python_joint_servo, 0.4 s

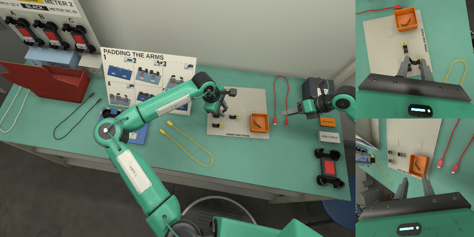R joints 90 42 -79 98 111 -72 31, 606 -98 162, 0 56 -83, 40 -76 -52, 34. L joints 95 52 -88 104 -66 71 -55, 573 165 145, -1 -51 -86, -97 23 -12, 28. Torso joints 554. Base. Camera 145 272 996, 38 9 -92, 20 -98 -1
right.servo_j([1.574, 0.740, -1.388, 1.708, 1.937, -1.255, 0.540])
right.gripper.move(0.034)
left.servo_j([1.662, 0.905, -1.529, 1.819, -1.145, 1.244, -0.959])
left.gripper.move(0.028)
torso.move(0.554)
base.move(0.000, 0.000, 0.000)

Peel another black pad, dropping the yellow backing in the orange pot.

right.servo_j([1.613, 0.596, -1.427, 1.663, 1.842, -1.324, 0.379])
left.servo_j([1.693, 1.073, -1.545, 1.813, -1.153, 1.395, -1.201])
left.gripper.move(0.027)
torso.move(0.550)
